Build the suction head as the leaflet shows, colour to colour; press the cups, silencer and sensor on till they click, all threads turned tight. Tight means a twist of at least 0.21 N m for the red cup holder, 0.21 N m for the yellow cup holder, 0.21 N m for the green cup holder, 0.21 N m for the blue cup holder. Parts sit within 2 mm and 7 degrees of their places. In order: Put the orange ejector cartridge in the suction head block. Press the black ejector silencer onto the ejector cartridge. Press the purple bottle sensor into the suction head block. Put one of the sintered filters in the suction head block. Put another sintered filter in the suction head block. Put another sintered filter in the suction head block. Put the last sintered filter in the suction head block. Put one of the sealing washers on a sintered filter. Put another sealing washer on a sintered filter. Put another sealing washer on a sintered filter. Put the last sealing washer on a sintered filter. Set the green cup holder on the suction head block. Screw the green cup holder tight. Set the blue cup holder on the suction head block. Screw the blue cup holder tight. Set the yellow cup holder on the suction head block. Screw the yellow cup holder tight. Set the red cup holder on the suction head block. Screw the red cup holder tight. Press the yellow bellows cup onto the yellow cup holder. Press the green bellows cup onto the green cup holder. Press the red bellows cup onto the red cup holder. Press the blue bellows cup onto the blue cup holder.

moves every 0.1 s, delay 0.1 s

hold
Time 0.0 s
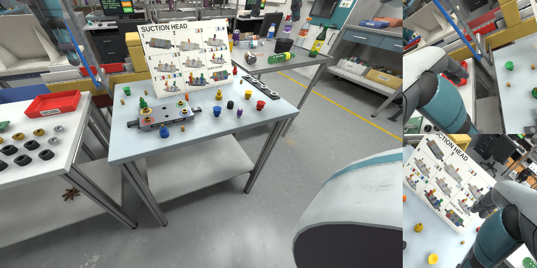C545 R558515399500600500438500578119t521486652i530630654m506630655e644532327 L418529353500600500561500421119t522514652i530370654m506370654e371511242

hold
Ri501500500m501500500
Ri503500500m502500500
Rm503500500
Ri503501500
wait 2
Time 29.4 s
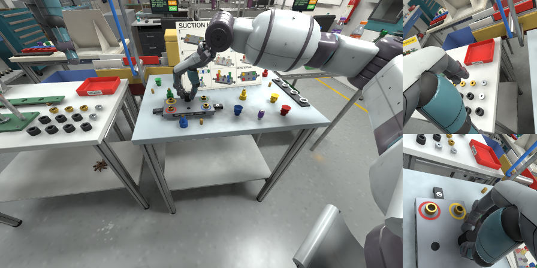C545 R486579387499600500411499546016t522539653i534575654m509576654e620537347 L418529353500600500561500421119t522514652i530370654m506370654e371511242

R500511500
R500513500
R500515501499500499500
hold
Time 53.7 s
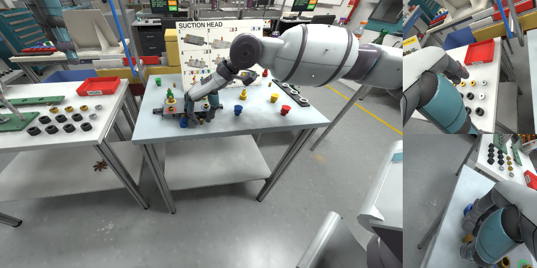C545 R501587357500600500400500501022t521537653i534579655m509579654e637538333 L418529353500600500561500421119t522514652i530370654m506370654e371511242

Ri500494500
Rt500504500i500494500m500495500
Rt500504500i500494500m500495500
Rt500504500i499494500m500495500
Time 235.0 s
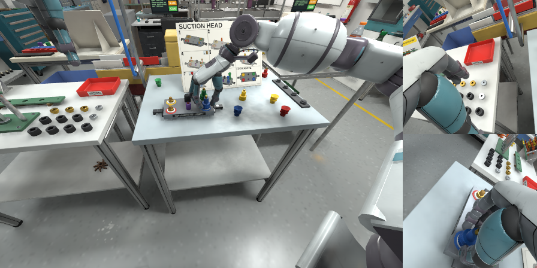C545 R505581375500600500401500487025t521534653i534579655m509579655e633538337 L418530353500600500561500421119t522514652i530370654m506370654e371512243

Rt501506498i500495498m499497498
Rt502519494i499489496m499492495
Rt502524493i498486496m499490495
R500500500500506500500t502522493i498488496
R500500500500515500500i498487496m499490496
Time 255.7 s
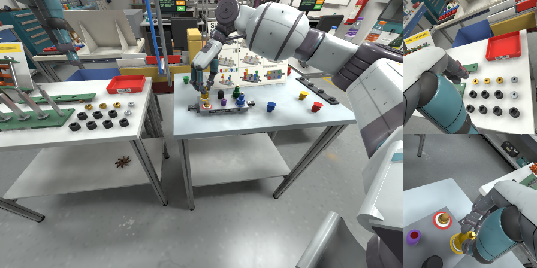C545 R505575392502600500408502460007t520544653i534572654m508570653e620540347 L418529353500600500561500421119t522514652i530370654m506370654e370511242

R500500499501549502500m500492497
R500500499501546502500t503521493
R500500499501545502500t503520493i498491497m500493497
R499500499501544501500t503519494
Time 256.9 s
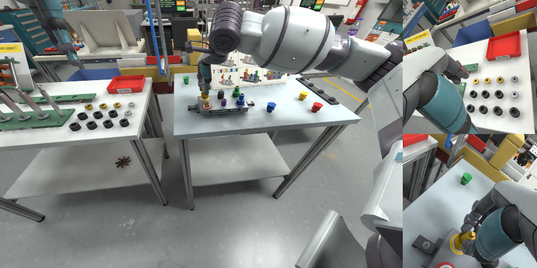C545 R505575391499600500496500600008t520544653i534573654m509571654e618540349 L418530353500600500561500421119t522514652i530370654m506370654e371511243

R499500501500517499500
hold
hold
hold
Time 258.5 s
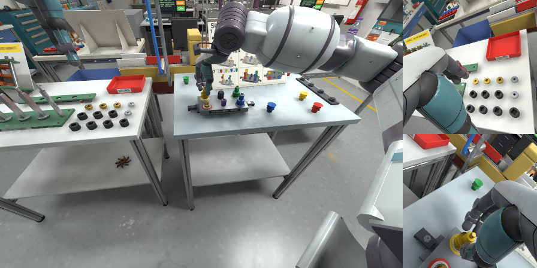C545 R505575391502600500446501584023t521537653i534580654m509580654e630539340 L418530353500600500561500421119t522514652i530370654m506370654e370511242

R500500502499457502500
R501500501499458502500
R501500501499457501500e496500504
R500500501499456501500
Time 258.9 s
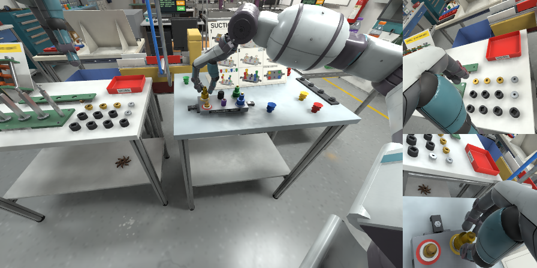C545 R505575392501600501408501539023t521537653i534579654m509580654e631539339 L418530353500600500561500421119t522514652i530370654m506370654e370511242

R499499502499456500500
R499500501499454500500
R499500501498450500500e463505526
R499501501498447499500
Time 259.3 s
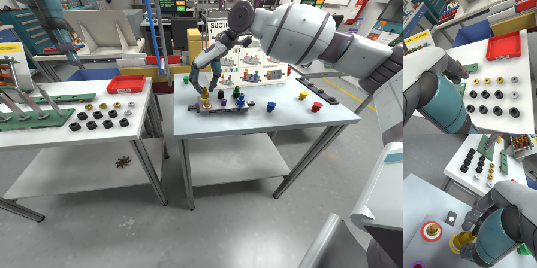C545 R505575392500600501402500478023t521536653i534579654m509580654e622541346 L418530353500600500561500421119t522514652i530370654m506370654e371511242

R498499501499446499500
R498500500499448499500e450505527
R498500500499452498500
R499500500499465498500
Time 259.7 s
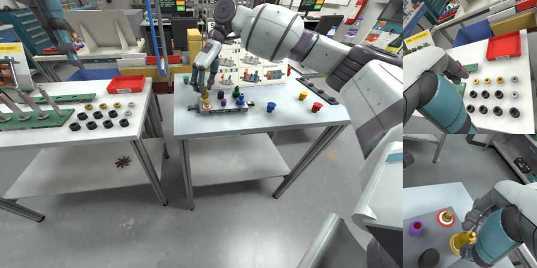C545 R505575392498600501441499419023t521536653i534579654m509580654e604542356 L418530353500600500561500421119t522514652i530370654m506370654e371511242

R499499499499481498500
hold
hold
hold
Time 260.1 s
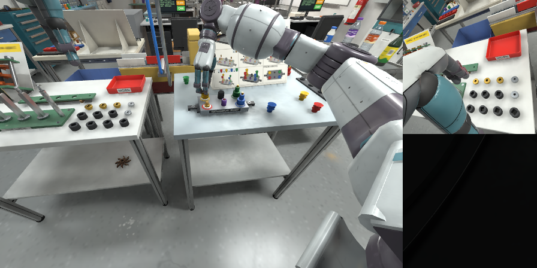C545 R505575392499600500462499407023t521536653i534579654m509580654e599543358 L418530353500600500561500421119t522514652i530370654m506370654e371511242

Rt500502500m500499500
Rt500505500i500497500m500496500
Ri500493500
Rt500504500i500492500m500496500
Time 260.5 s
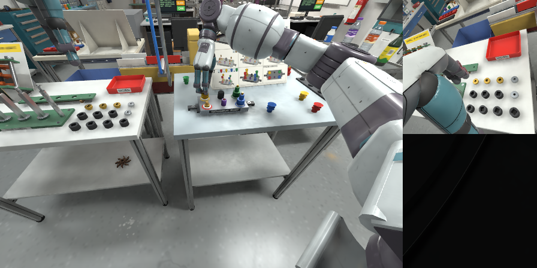C545 R505575392500600500462500408018t521539653i534578654m509577654e599543358 L418530353500600500561500421119t522514652i530370654m506370654e371511242

Rt500504500i500496500m500496500
Rt500499500i500501500m500496500
Rt501500500i499500500m500501500
Rt502512496i499494498m500497498
Rt503521493i498489497m499492496
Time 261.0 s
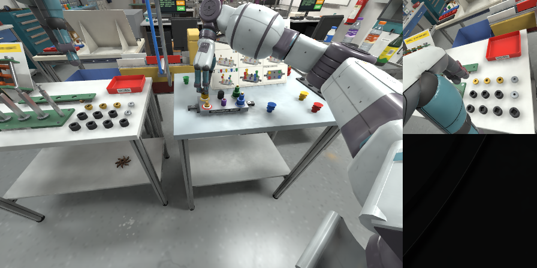C545 R505575392500600500462500408013t521541653i534574654m509574654e599543358 L418530353500600500561500421119t522514652i530370654m506370654e371511242

Rt501514496i499493498m500494498
R500500500500503500500t501515496i498492498m500494498
R500500500501517500500t502518494i498491497m500494497
R500501499501534500500e534496485
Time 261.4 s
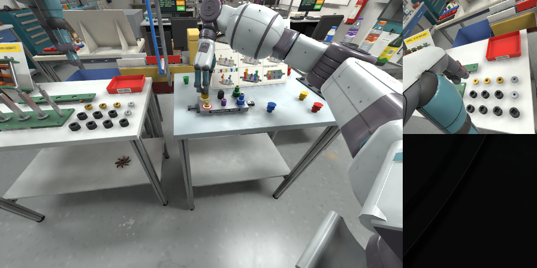C545 R505575392500600500459500409009t521543653i533572654m509573654e601543357 L418530353500600500561500421119t522514652i530370654m506370654e371511242

R500501499501547500500
R500501499500553501500t503520493i498490496m499493497
R500501499500554502500t504522492i498489496m499491496
R500501499501554502500
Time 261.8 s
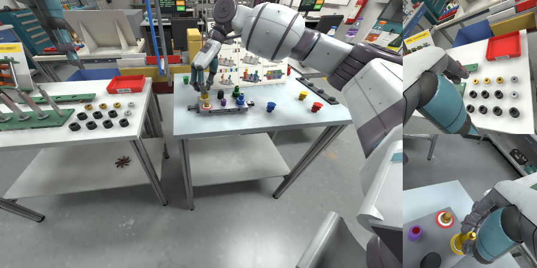C545 R505575392502600500412501452008t520544652i533571654m509573653e618541348 L418529353500600500561500421119t522514652i530370654m506370654e370511242

R500501500501551501500
R500501500501547501500
R499501500501545502500
R499501500502544502500e516493487
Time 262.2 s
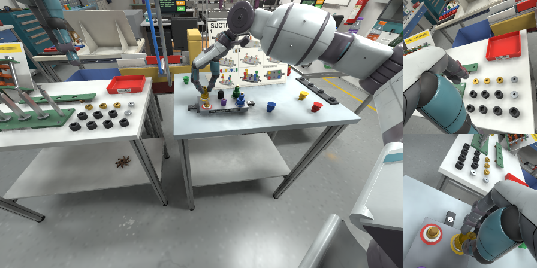C545 R505575392502600499402502518007t520544652i534571654m509572653e630539340 L418529353500600500561500421119t522514652i530370654m506370654e370511243

R499501500501543501500
R499501500501543500500
R499501500501544500500t505520493m500493497
R499501500501546500500
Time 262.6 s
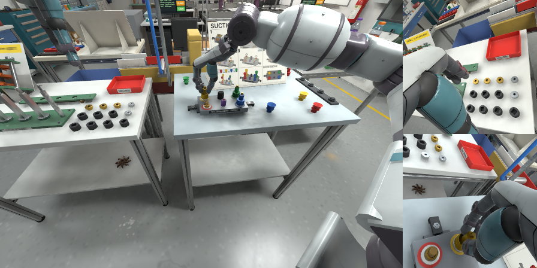C545 R505575392500600499429501571007t520544652i534571654m509572653e631538339 L418530353500600500561500421119t522514652i530370654m506370654e370511243

R499501500501549500500e475501520
R499501501500551499500i498490496
R499501501500549499500
R499501501500542499500
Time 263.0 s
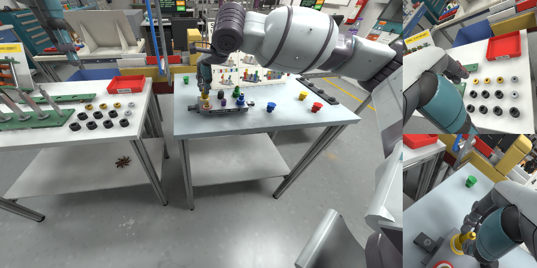C545 R505575391499600500489500599007t520544652i534571654m509572653e620539348 L418530353500600500561500421119t522514652i530370654m506370654e371511243

R499501500500525498500
hold
hold
hold
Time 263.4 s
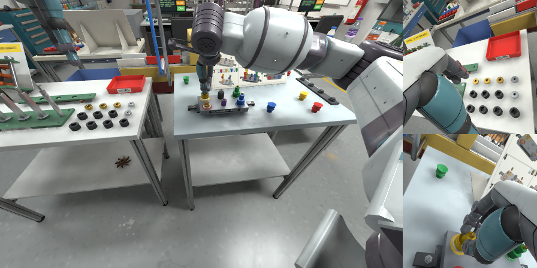C545 R504575391499600500519500598007t519544652i534571654m509572653e613540352 L418530353500600500561500421119t522514652i530370654m506370654e371511242

R501501501500499499500t506518494i498491497m499493497
R500501501500498499500t503508498i499496499m500497499
R500501501499496499500t500500499i500501500m500501500
R500501501499495500500t500499500
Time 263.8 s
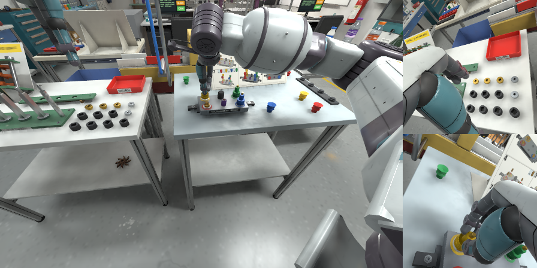C545 R504575392500600501516499599009t519543653i534572654m509572653e613540351 L418530353500600500561500421119t522514652i530370654m506370654e371511243

R501501500499492500500i500501500m500501500
R501501500500488500500t500501500i500501500m500502500e511496493
R501501500500477499500t500499500i500502500m500503500
R501500500499465500500t500497500i500504500m500505500
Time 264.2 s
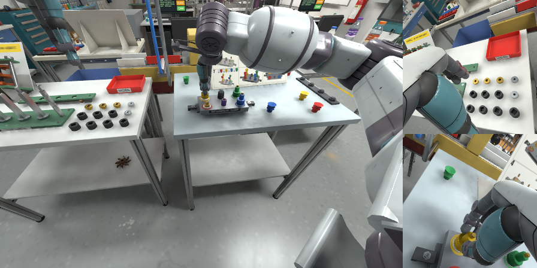C545 R505575391501600501499499600013t519541653i534573654m509575653e618538348 L418529353500600500561500421119t522514652i530370654m506370654e371511242

R502500501499455500500
R502500501499451501500i500503500m500501500
R501499501500452501500t501499500i500502500m500500501
R501499501499455502500t501499500i500502500m500501501e520496484
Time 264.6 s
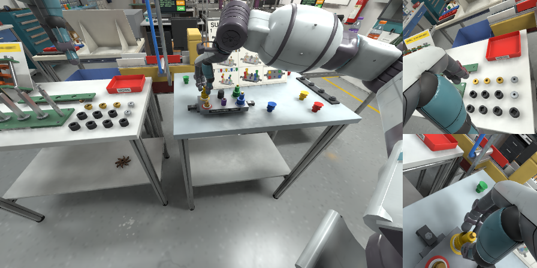C545 R505575391502600500440501580019t520538653i534577654m509578653e630538340 L418529353500600500561500421119t522514652i530370654m506370654e370511242

R500500501499456502500
R501500501499457501500t501499500
R500500501499457501500
R500499502499457501500
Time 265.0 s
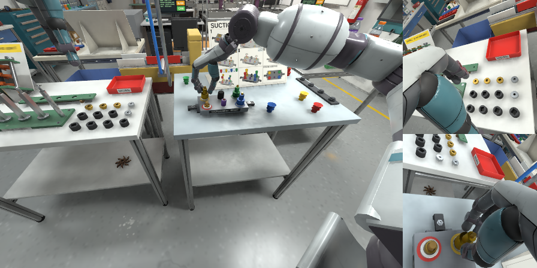C545 R505575392501600501405501533021t521537653i534578654m509579654e631538339 L418530353500600500561500421119t522514652i530370654m506370654e370511242

R499500502498456500500e482501515
R499500501499453500500
R499499501499449500500
R499500501498447499500
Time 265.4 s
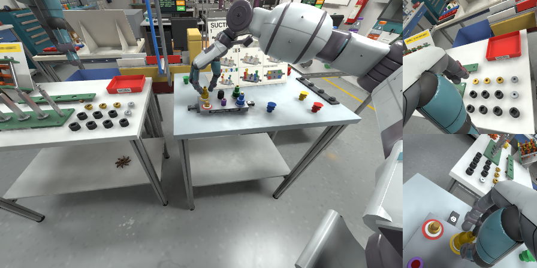C545 R505575392500600502405500470021t521537653i534579654m509579654e622539346 L418529353500600500561500421119t522514652i530370654m506370654e371511242

R498500501498446499500
R497500500499448499500
R498500500499452499500e451503524
R499499499499464498500
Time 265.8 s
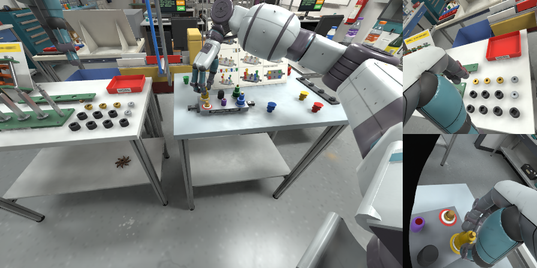C545 R505575392499600501447500416021t521537653i534579654m509579654e604543356 L418530353500600500561500421119t522514652i530370654m506370654e371511242

R499499500499481498500
hold
hold
hold
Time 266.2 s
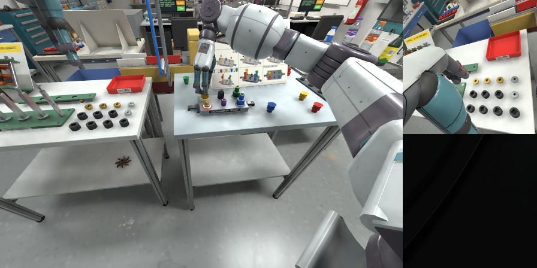C545 R504575392500600500461500408021t521537653i534579654m509579654e599543358 L418530353500600500561500421119t522514652i530370654m506370654e370511242

Rm500499500
Rt500504500i499497500m500496500
hold
Ri500497500m500495500
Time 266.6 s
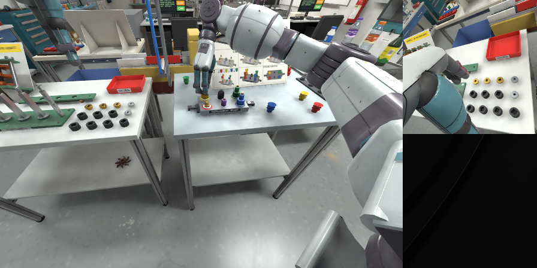C545 R504575392500600500461500408016t521540653i534576654m509576654e599543358 L418530353500600500561500421119t522514652i530370654m506370654e371511242

Rt500503500i500497500m500495500
Rt500503500i500497500
Rt500498500i500496500
Rt501504499i500499500m500498499
Rt502516495i499494498m500493497
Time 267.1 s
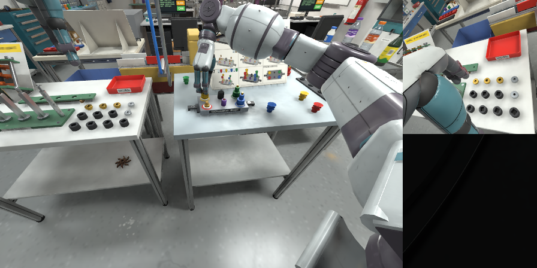C545 R504575392500600500461500408012t521540653i534573655m509572655e599543358 L418530353500600500561500421119t522514652i530370654m506370654e371511242

Rt503522493i498492497m499491496
R501500500500502500500t502519494
R501499499500517500500i498491497
R501499499501534500500m500493497
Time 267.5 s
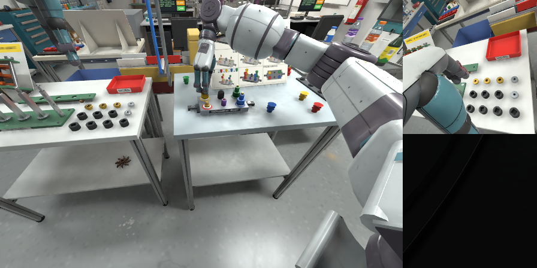C545 R505575392501600500454500411007t521543652i533573654m508569654e601543357 L418530353500600500561500421119t522514652i530370654m506370654e371511242

R501499498501547501500t503519494m500493497e546495478
R502499498501552501500t503521493i498490496m500492496
R501499498500554502500t503522492i498489496
R501499498500554502500t503520493i498490496
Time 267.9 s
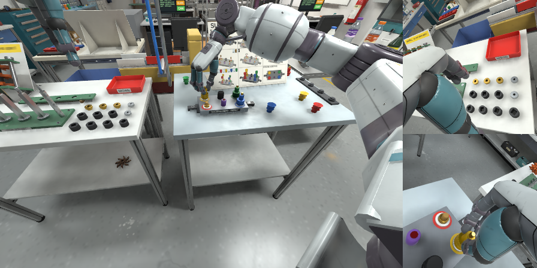C545 R505575392502600500408502460007t521544652i533573654m508569654e618541348 L418530353500600500561500421119t522514652i530370654m506370654e370511242

R501499498501551502500
R500499498501547501500t503519494i498491497m500493497
R500499498501545501500
R500499498501544501500
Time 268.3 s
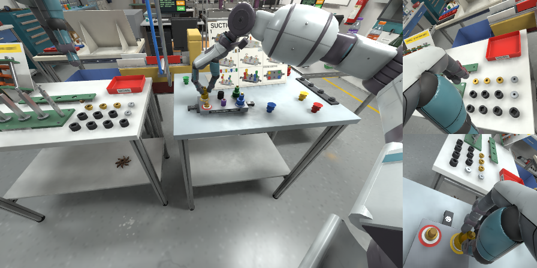C545 R505575392502600499403502525007t521544653i533573654m509570654e630539340 L418530353500600500561500421119t522514652i530370654m506370654e370511242

R499499498501543501500t503518494
R499499498501543501500t502516495e503495499
R499499498501544501500m500493497
R498499499501546500500t502515495i499491497
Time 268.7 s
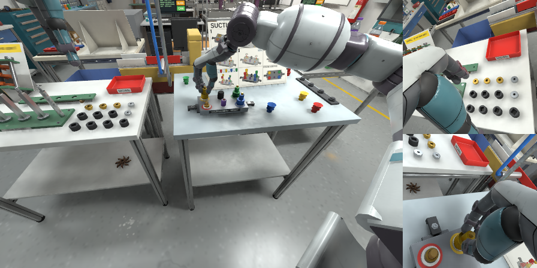C545 R505575391500600499434501575007t521544653i533574654m509570654e632537338 L418530353500600500561500421119t522514652i530370654m506370654e370511242

R498500499501550500500
R498500499501551500500t502514495m500494497
R498499500501549499500i498492497e457502529
R498499500501542499500
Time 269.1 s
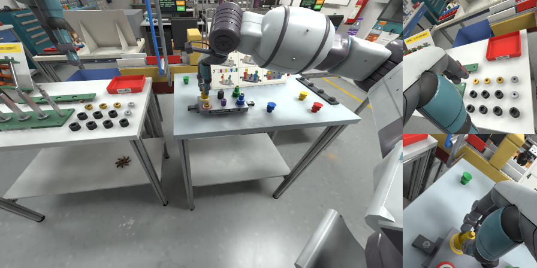C545 R505575391499600499496500600008t521544653i534573654m509570654e620539347 L418530353500600500561500421119t522514652i530370654m506370654e370511242

R498499500501525499500t502515495
R499499500500510499500t503517494i498492497m499493497
Rt503518494
R499499500500500499500i498491497
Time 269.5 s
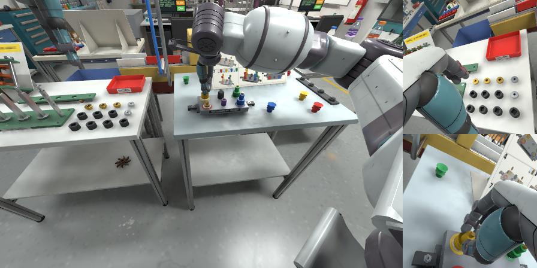C545 R505575391500600500519500598007t520544652i534573654m509570654e613539351 L418529353500600500561500421119t522514652i530370654m506370654e370511242

Rt503516495i498492497
R500499500500499500500t501507498i499496499m500497499
R500499501500498500500t500499500i501500500m501500500
R500499501500497500500i500501500m500501500
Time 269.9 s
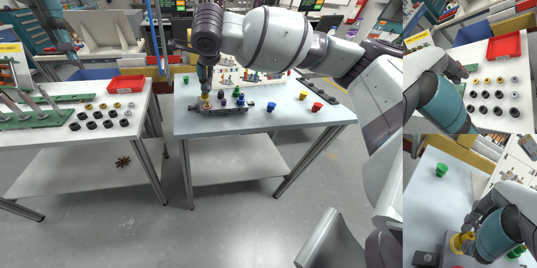C545 R505575391500600500517500599009t520543653i534574654m509570654e614539351 L418530353500600500561500421119t522514652i530370654m506370654e371511242

R499499500500496500500m500501500
R499499500500494500500t500500499i499501500m500502500
R500500500500491500500t500499500i500502500m500503500
R500500500500480500500t500496500i500505500m500505500
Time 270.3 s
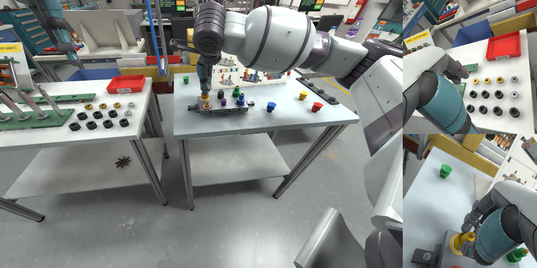C545 R505575391501600500509500600013t520541652i534575654m509572654e615539350 L418530353500600500561500421119t522514652i530370654m506370654e371511242

R501500500500468500500i500504500m500505500
R501500500500458500500t500498500i500501500
R502500500499453501500t501499500m500503500
R502500501499452501500i500499500
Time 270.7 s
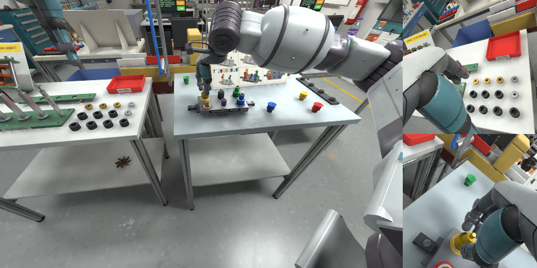C545 R505575391502600500458501591020t520538653i534578654m509578654e627539343 L418529353500600500561500421119t522514652i530370654m506370654e370511242

R501499502499454502500i500501500
R501500501499456502500
R501500501499457502500e507497495
R500500501499457501500
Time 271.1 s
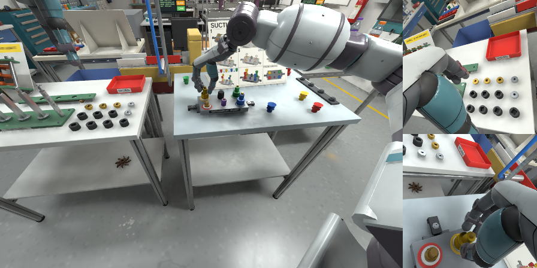C545 R505575391502600501413501550021t521538653i534579654m509579654e632538338 L418530353500600500561500421119t522514652i530370654m506370654e370511242

R500499502499457501500
R499501501498456500500
R500501501498455500500
R499500501499451500500e467503524
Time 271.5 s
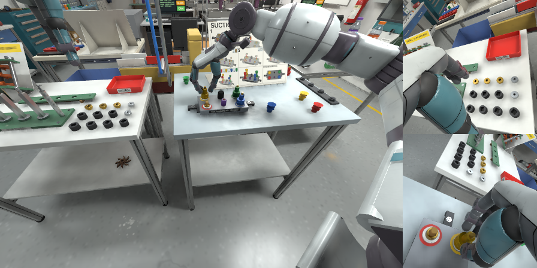C545 R505575392501600501400501492021t521538653i534579654m509579654e626539343 L418529353500600500561500421119t522514652i530370654m506370654e370511242

R499500501499448500500
R498499501499446499500
R498501500498447498500
R498500500498451498500
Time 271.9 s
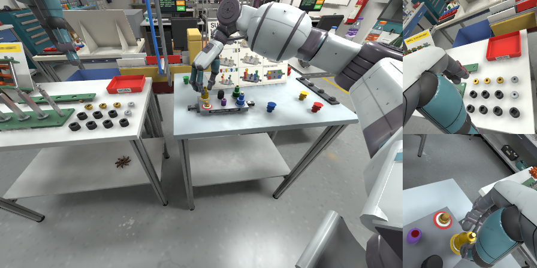C545 R505574392499600501431500428021t521538653i534579654m509579654e610541353 L418529353500600500561500421119t522514652i530370654m506370654e371511242

R499501500499460498500e459501519
R500500500500476498500
hold
hold
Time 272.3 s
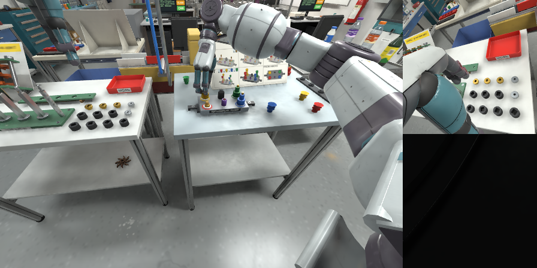C545 R505575392500600500462500408021t521538653i534579654m509579654e600542358 L418529353500600500561500421119t522514652i530370654m506370654e371511242

hold
Rt500499500
Rt500502500i500497500m500496500
Rt500503500i500496500
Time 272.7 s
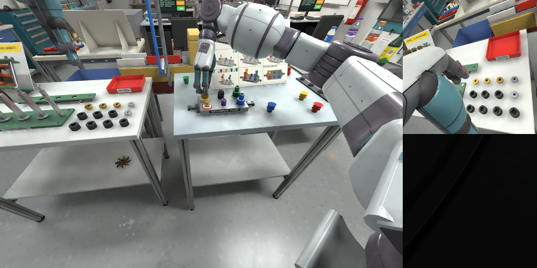C545 R505575392500600500462501408021t521537653i534579654m509578654e599542358 L418529353500600500561500421119t522514652i530370654m506370654e371511242

Ri500496500m500496500
Rt500503500i500496500m500495500
Ri500496500
Rt500503500i500496500
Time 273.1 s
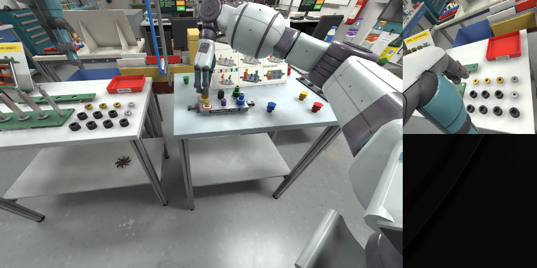C545 R505575392500600500462501408012t521541653i534573654m509573655e599542358 L418529353500600500561500421119t522514652i530370654m506370654e371511242

Rt501505498i499498499m500498498
Rt502515495i498494497m500493496
Rt502519494i498492497m500491496
Rt502519494i499492497m499491496
R499499500500512500500
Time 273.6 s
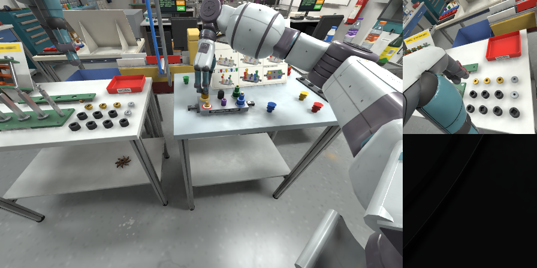C545 R505575392500600500462501408009t521543652i533572654m509572654e599542358 L418529353500600500561500421119t522514652i530370654m506370654e371511242

R499500500500529500500t502519494i499491497m499490496
R500500499500544501500t502520493i498490497
R501500499500552501500m500493497e549494475
R501500499500555501500t502522492i497489496m500492496
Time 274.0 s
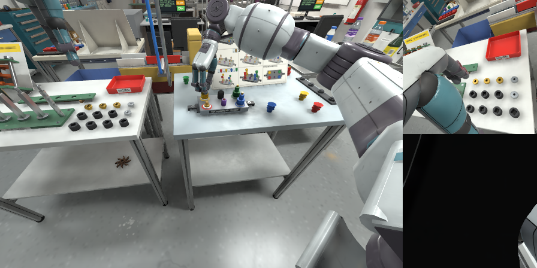C545 R505575392501600500427501432007t522543652i534572654m508570653e612541352 L418529353500600500561500421119t522514652i530370654m506370654e370511242

R500501499501554501500t502523492m500491496
R500501499501551502500
R500501499501547502500t502522492
R500501499501544501500t501521492i498490496m500492496
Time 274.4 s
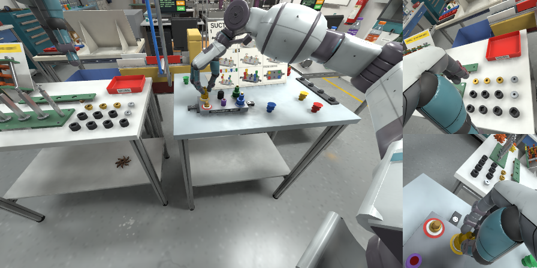C545 R505575392501600500400501497007t522543652i534572654m509570653e628539342 L418530353500600500561500421119t522514652i530370654m506370654e370511242

R499501499501543501500t501520493m500493497
R499501499500543501500t501519494
R499501499500543501500i498491497
R499501499501544500500t501518494e496497504
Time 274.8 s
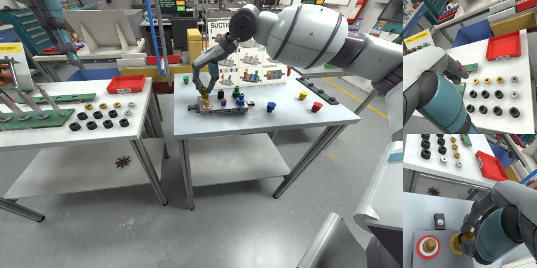C545 R505575392501600499416501554007t522543652i534572654m509570654e632538338 L418530353500600500561500421119t522514652i530370654m506370654e370511242

R498501499501545500500
R498501499501548500500t501517494i498491497m499493497
R498501499500551500500i498492497m500494497
R498501500500550499500t501516494e461501528
